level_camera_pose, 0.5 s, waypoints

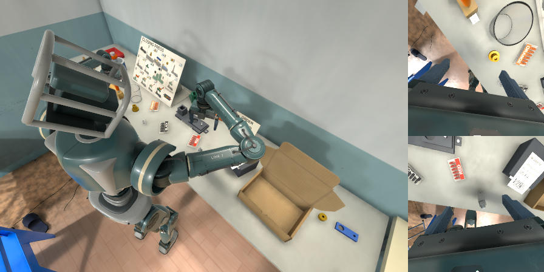R 23 666 615, 0 100 0, 95 0 -33, 110. L -534 751 986, 0 100 0, 100 0 4, 110. Base. Camera 931, 3 78 63, 100 -4 0
R506667404500600500595500467110 L366688497500600500600500504110 B500500500

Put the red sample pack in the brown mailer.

R494708425500600500595500467086 L409707503499600500600501501086
